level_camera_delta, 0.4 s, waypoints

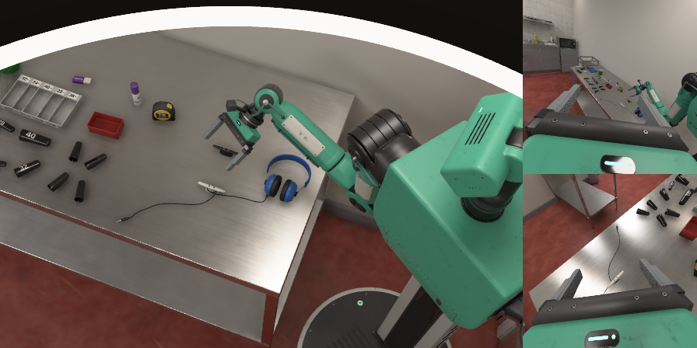R -68 1543 976, -65 65 -40, -53 -1 85, 110. L 24 1117 242, -50 13 85, 86 -2 51, 110. Camera 1750, 3 86 51, 100 -3 0

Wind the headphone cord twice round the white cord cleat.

done
